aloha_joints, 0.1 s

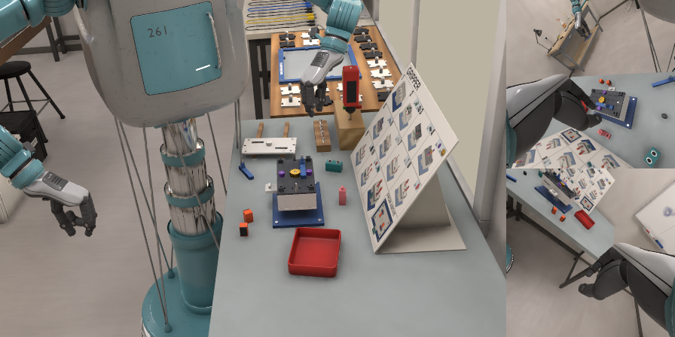R joints 50 73 -74 97 103 -37 -48, 413 -341 952, 0 0 -100, 58 82 0, 10, tips 15 29 125, 15 64 125, 7 44 74. L joints 1 58 -9 128 76 -69 -30, 327 250 1018, 0 0 -100, -42 91 0, 5, tips 15 -32 124, 15 -61 126, 7 -44 74. Torso joints 436. Base. Camera 1402 -368 1599, -80 33 -51, 43 90 -9
[0.015, 1.019, -0.150, 2.233, 1.333, -1.204, -0.529, 0.06, 0.015, -0.032, 0.124, 0.015, -0.061, 0.126, 0.007, -0.044, 0.074, 0.865, 1.277, -1.290, 1.701, 1.803, -0.641, -0.837, 0.10, 0.015, 0.029, 0.125, 0.015, 0.064, 0.125, 0.007, 0.044, 0.074, 0.436, 0.000, 0.000, 0.000]

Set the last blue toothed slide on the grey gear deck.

[0.015, 1.019, -0.150, 2.236, 1.331, -1.204, -0.526, 0.05, 0.015, -0.032, 0.124, 0.015, -0.062, 0.126, 0.006, -0.043, 0.073, 0.864, 1.279, -1.290, 1.702, 1.805, -0.640, -0.840, 0.10, 0.016, 0.030, 0.125, 0.016, 0.064, 0.125, 0.007, 0.044, 0.074, 0.436, -0.005, -0.009, 0.066]
